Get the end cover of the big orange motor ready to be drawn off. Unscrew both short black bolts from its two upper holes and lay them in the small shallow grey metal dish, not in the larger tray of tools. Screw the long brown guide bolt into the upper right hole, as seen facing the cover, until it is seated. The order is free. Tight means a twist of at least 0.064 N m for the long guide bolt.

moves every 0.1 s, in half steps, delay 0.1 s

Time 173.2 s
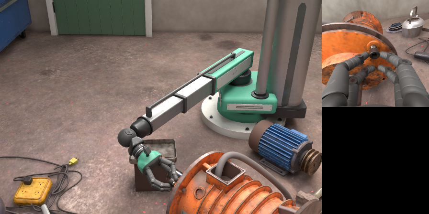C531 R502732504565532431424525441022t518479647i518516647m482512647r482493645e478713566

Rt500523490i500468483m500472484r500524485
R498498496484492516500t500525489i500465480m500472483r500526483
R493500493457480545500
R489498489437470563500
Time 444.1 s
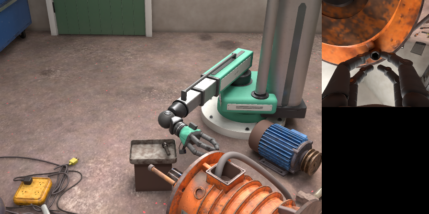C531 R542721534568513428566531568020t518482647i518518647m482511646r482488647e515713599

R500502502496498504500t500515494i500477490m500485493r500515492
R502504504475494529500t500516493i500476489m500487493r500514493
R505506508452490556500t500518492i500473487m500484492r500517491
R507508509441488567500t500521490i500470484m500480489r500520489
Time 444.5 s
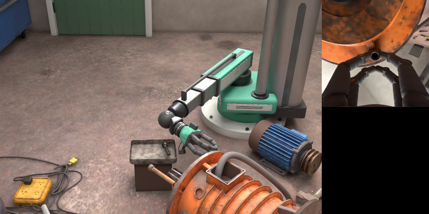C531 R543721534568514428562542566017t519483646i518516646m482505643r482495643e515713599

R505510509441486569500t499523489i500466482m500477487r500523487
R503512508441484569500t499524488i500465480m500476485r500524485
R503514506445484567500t499518492i500472486m500482490r500519490
R500510504466490542500t500506498i500490496m500494497r500507497
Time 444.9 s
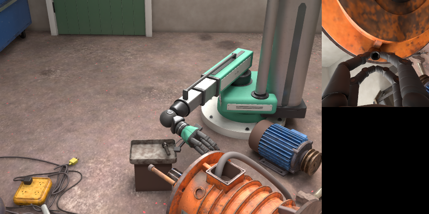C531 R544723536567517428521589540016t519484646i518517647m482505643r482495643e517713600

Rt500498501i500500499m500501500r500499500
Rt500497500i500501499m500502500r500498500
Rt500496500i500502499m500503500r500497500
R502502500t500496500i500503500m500504500r500496500
